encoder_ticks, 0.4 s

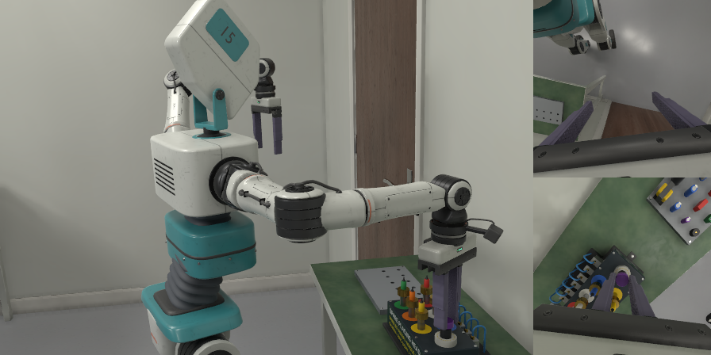R joints 68 102 -69 97 -86 89 74, 310 -588 120, 0 0 -100, -98 -22 0, 28. L joints -21 133 50 107 134 -95 46, 360 255 343, 0 0 -100, 0 100 0, 128. Torso joints 386. Base. Camera -417 -1294 652, 43 87 -23, 89 -45 -5
2818,3203,1265,3152,1071,3059,2886,28,1807,3557,2616,3271,3571,967,2571,128,386,0,0,2048

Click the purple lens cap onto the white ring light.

2809,3202,1252,3151,1070,3036,2886,1,1807,3558,2616,3271,3571,967,2571,128,386,0,0,2048
